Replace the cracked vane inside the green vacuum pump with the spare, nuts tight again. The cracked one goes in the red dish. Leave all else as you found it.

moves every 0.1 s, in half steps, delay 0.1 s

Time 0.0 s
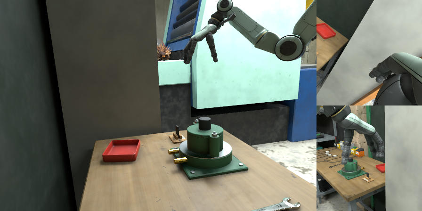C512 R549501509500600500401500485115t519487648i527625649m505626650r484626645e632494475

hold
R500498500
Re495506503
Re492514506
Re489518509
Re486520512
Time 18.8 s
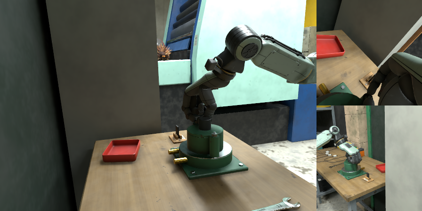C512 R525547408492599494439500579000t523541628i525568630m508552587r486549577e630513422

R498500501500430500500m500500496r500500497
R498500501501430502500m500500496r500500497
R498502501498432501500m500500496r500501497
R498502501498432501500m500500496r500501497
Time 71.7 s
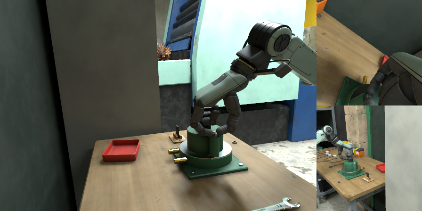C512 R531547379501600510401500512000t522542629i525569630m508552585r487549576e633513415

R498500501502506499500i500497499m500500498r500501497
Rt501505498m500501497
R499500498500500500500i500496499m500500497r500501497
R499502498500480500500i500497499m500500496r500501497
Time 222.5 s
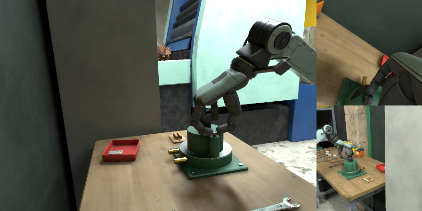C512 R530546378501600509400500507001t521542628i524569631m508555575r486552567e633513416

R499502503502436499500
R499502503500430500500t500499500
R498500501500430500500t500498500i500501500
R500500500500432500500t500501500i500499499m500498510r500497509
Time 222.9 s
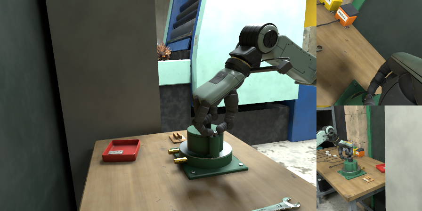C512 R530546379496599510408500461003t522540628i524570631m508555575r486552567e634515421

R500500500498432501500t501504499i501496498m500498513r500496511
R500500500497432499500t501505499m500499508r500498507
R498500501499434498500i501496499m500500501r500500501
R498500501499454498500t500504499i500496498m500500496r500501497
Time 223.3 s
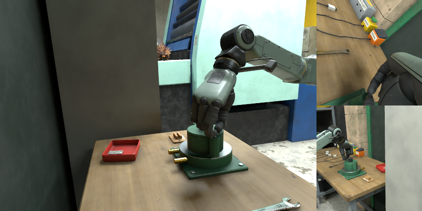C512 R530546378491599506444500417000t523542628i525569630m508553586r486549576e627512425

R497500499497480499500t500504499i501495498m500500496r500500497
Rm500500496r500500497
R498500501500500500500t500505498m500500497r500501497
Rt500506497i501495497m500501497r500501497
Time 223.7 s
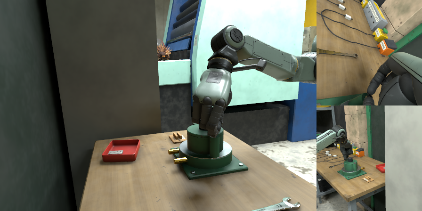C512 R530546378491599505452499413000t523542628i525569631m508552581r487549573e626511426

Rt500507497i501494497m500501497r500501497
R500502500500520500500t500508497i501493496m500501497r500501497
R498502501500548500500
R498502501500564500500m500500498r500501498
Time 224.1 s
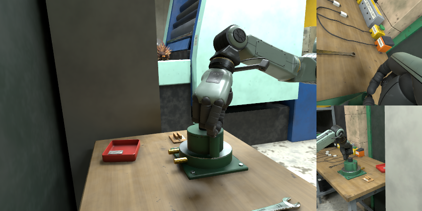C512 R530546378492599506437500422000t523542628i525569631m509554577r486551569e629513425

R498502501500568500500
R498502501500568500500
R499502503501568502500
R499502503501568502500
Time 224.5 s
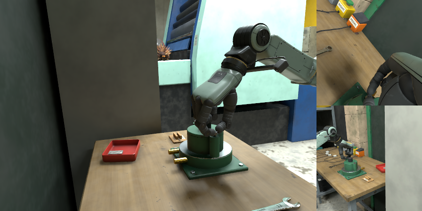C512 R530546378496599509407500464000t523542628i525569631m509554576r486551567e634515421

R499502503500568500500
R499502503502568499500
Rt500504498i500496498
R498502501500480500500t499500500i500499500
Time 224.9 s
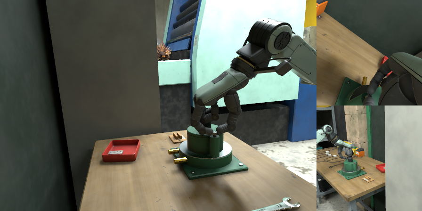C512 R530546379501599511400500507000t523542628i525569631m509554576r486551567e633513416

R498502501500442500500t500499500i500501500
R498502501500432500500
R500502500500430500500t500499500i500502500
R501502497498430501500t500498500i500502500
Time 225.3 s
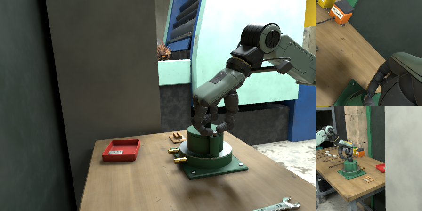C512 R530546379497599511405500467002t523541628i525570631m509554576r486551567e634514420

R501500497497430499500t500503499i500497499m499499513r500497512
R500498500497430499500t500505499i500495498m499499511r500497510
R498498501497432499500m500500506r500499506
R499498498498442501500t500505499i501495498m500501497r500501498
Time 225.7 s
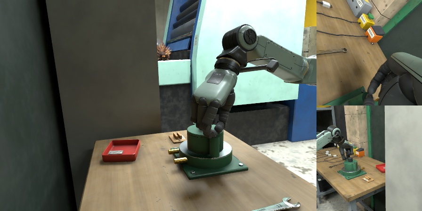C512 R530546378492599507435500424000t523542628i524570631m508552586r487548577e630514425

R499498498498468501500m500500496
R499500498499500498500t500505498i501494497m500500496r500500497
R499502498499536498500t500506498i501493497m500500496r500500497
R500502500500558500500i501493496r500501497
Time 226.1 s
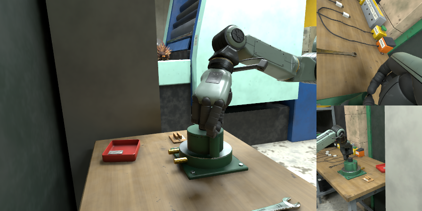C512 R530546378492599506445501417000t523542628i524569631m508553581r487549573e626512426

R500500500501566502500t500507497m500500497r500501497
R500502500501568502500i501492496m500501497r500501497
R500502500498568501500r500501497
R498502501498568501500
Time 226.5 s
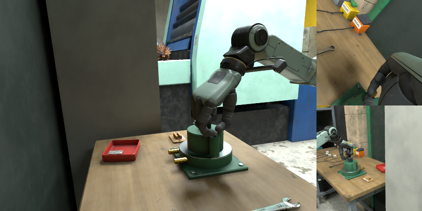C512 R530546379496600509408500460000t523542628i524569631m508554577r486551569e634515422

R498502501501568502500
R500502500503568501500
R500502500500556500500t500505498i501495497m500500499
R500502500500504500500t500501499i500498499m500500499
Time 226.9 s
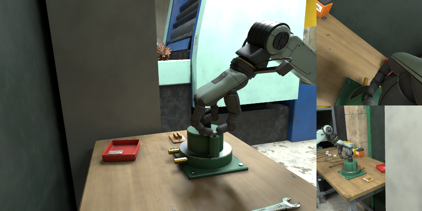C512 R531546379500600510400500507000t523542628i524569631m508554576r486551568e633513416

R497502499502452499500t500499500i500501500m500500501
R498502501500432500500m500500501
R500500500500430500500t500499500i500502500
R499500498500432500500t500499500i500502500
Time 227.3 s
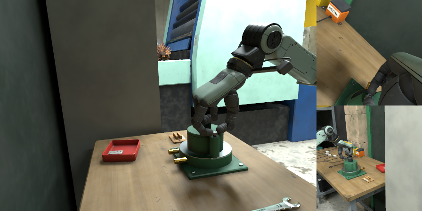C512 R530546379497599510406500465002t523541628i524571631m508554577r486551568e634515421

R499500498498432501500t499502501i500499500m500499513r500497512
R500500500498430501500t499501500i500498499
R500500500497430499500t500504499i501496498m500499508r500499508
R497500499497434499500m500500499r500501499
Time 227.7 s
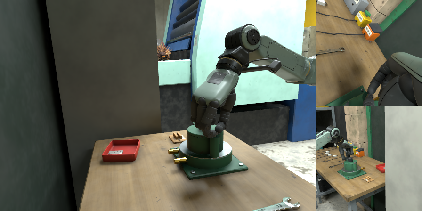C512 R530546378492599507436500423001t522541628i524570631m508552589r487548579e629513425

R497498499498458501500t500504498i500496498m500500496r500500496
R497498499500488500500i500496499m500500496r500500496
R499500498500522500500t499505498m500500496r500500497
R498500501500550500500i501495498m500500496r500500497
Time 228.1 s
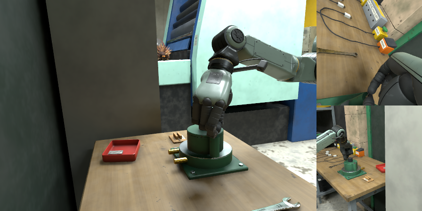C512 R530546378491599506444500417000t523542628i524569631m508552584r487549574e627512426

R498500501500564500500t500506498m500500496r500501497
R498500501498568501500t500507498i501494497m500500496r500501497
R498500501498568501500i501493496r500501497
R498502501500566500500m500501497r500501497
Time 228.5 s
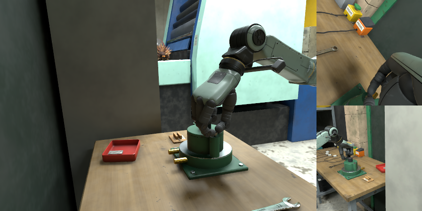C512 R530546378495599509411500455000t522542628i524570631m508552579r487550571e633515422

R498502501500568500500
R498502501500568500500
R498502501503566501500m500501499r500501499
R498502501503526501500t500503499i500497499
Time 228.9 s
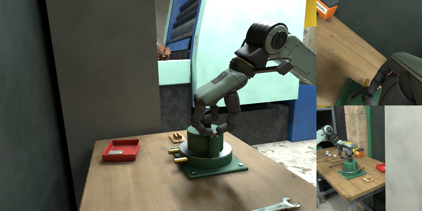C512 R531546379500599510400500505000t522542628i524569631m508554577r486551568e633513416

R498502501500470500500t500499500i500501500m500500501r500500501
R499502503499438498500m500499501r500499501
R498502501500430500500t500499500i500502500
R499502498500430500500t500499500i500502500
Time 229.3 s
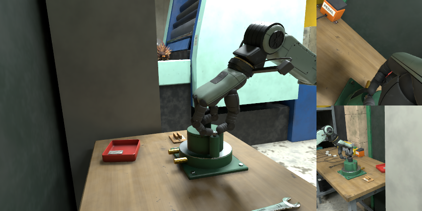C512 R530546379497599510404500471002t522541628i524571631m508553577r486550569e634515420

R499502498500432500500i500499500m500499503r500499503
R499500498497432499500t500502500i500498499m500499512r500498510
R500500500497430499500t500504499i500496498m500499509r500499508
R498500501497430499500m500500504r500500503
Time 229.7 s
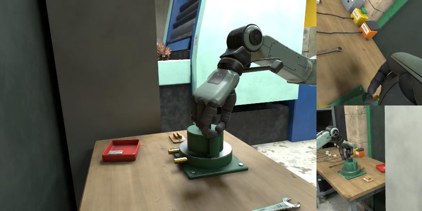C512 R530546378493599508427500432001t523541628i524570630m508552585r487549575e632514424

R497500499497446499500t500504499m500501497r500501498
R497500499498474501500i501496498m500500497r500500497
Rm500500496r500500497
R499500498m500500497r500500497
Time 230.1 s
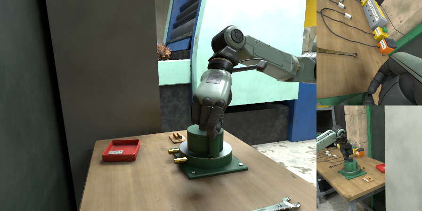C512 R530546378490599505451500413000t523542628i524570630m508552584r487549575e626512426

Rm500501497r500501497
R500500500499514498500m500501498
R498502501499542498500
R498502501500562500500
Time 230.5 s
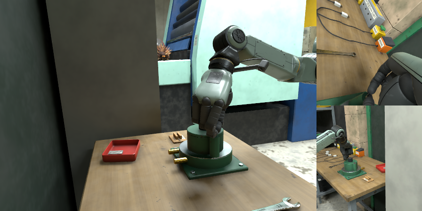C512 R530546378492599505443500418000t523542628i525570630m508553580r487550572e627512426

R498502501501568502500t500505498m500500499r500500499
R498502501501566502500
R498502501500566500500i501495498m500500499r500501499
R498502501500568500500t500506498m500500499r500501499
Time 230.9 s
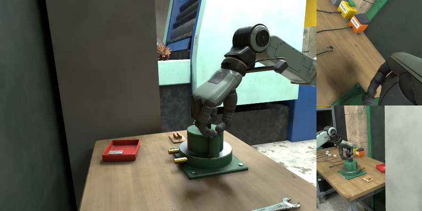C512 R530546379496600509408500462000t523542628i525570630m508553579r487550571e634515422

R498502501502568499500m500500498r500501499
R500502500502568499500t500507497i501494497r500500498
R500502500503548501500t500504498i500496498m500500499r500500499
R498502501503492501500t500501500i500499500m500500501r500500501
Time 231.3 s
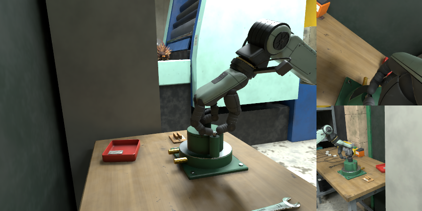C512 R531546379500599510400500507000t523542628i525569630m508553578r487551569e633513416

R498502501500448500500t500499500i500501500
R498502501499432498500r500500501
R498502501500430500500t500499500i500502500
R499502498500430500500t500498500i500502500
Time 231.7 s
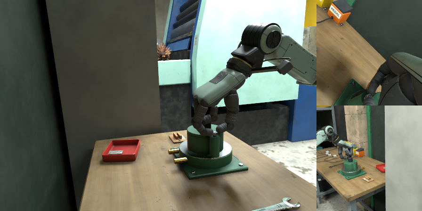C512 R530546379496599510407500463002t523541628i525570631m508553579r486551570e634515421

R501502497499430498500t500500501i500498500m500499511r500497510
R500500500499432498500i500495500
R500500500498432501500
R500500500498438501500t500501500i500499500r500500502
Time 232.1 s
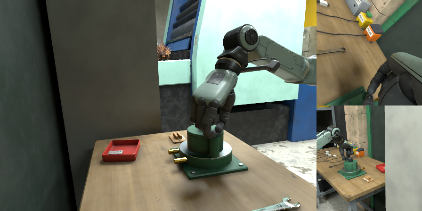C512 R530546378491599507437500422001t523540629i524569631m508552589r487548580e629513425

R500500500499462498500t500505498i501498498m500500499r500500499
R500500500499492498500t500507496i501495496m500500496r500500496
R500500500499528498500t500508496i501493496
R500500500500556500500t500506498i501494497m500500496r500500496
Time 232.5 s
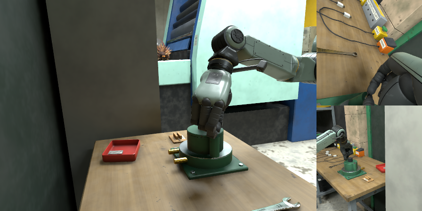C512 R530546378492599506442500418000t523542628i525569631m508552586r487548577e627512426

R500500500500566500500m500500496r500500497
R500500500498568501500t500506498m500500496r500500497
R500500500501568502500t501507497i501493496m500500496r500501497
R500500500501566502500m500500496r500501497
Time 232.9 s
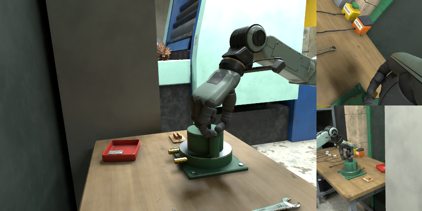C512 R530546379495600509412500452000t522542628i525569631m508552582r487548573e633514423

R500500500501568502500m500500496r500501497
R500500500500570500500m500500497r500501497
R500500500500562500500t501505498i501494497m500501498
R500500500503516501500t500502499i500498499m500500501r500500501
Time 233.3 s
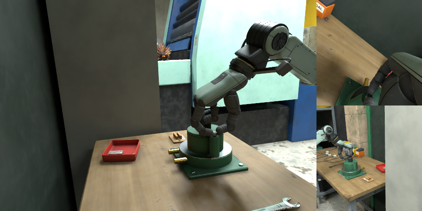C512 R531546379500600509400500507000t522542628i524569631m508553577r487550569e633513416

R499500498503460501500t500499500i500501500m500500502
R500500500500434500500
R500500500499432498500t500499500
R500502500500432500500t500499500i500501500
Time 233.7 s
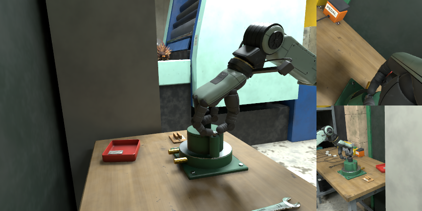C512 R530546379497599510403500474001t522541628i524570631m508553579r487550571e634514419

R499502498500432500500t500501501i500499500m499500510r500499509
R500500500499432498500t500503500i500497499r500499508
R500500500499432498500t500505499i500495498m500500505r500500504
R498500501498432501500m500500498r500501498
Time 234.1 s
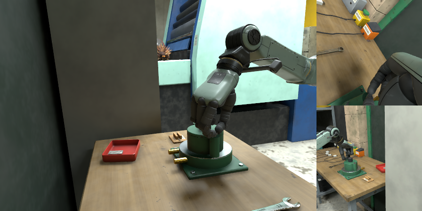C512 R530546378493599508429500430001t523541629i524570631m508552588r487548578e631514424

R498500501497452499500t500505498i501495497m500500496r500500496
R497500499499480498500m500500496r500500497
R499502498500516500500t500505498i501495497m500500496r500500497
R498502501500548500500m500500496r500501497
